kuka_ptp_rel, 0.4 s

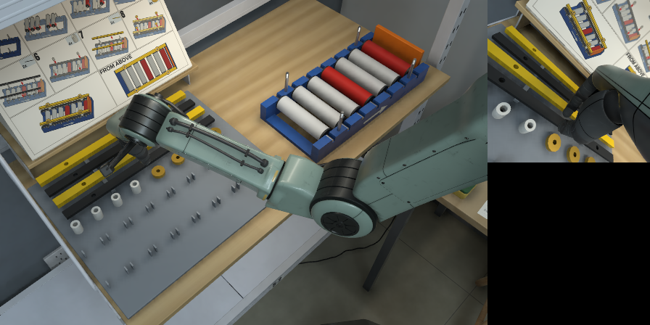R joints -62 24 80 -25 -74 26, 451 528 66, 10 -13 -99, 84 54 1, 0, tips 19 43 148, 21 70 150, 8 52 90, -13 48 80. Torso joints 790. Base. Camera -195 378 855, 60 -7 -80, -12 -99 -1

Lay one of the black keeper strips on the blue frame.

PTP_REL {A1 -1.40, A2 1.66, A3 -5.11, A4 -0.42, A5 2.88, A6 0.23}
GRIP(0.2)
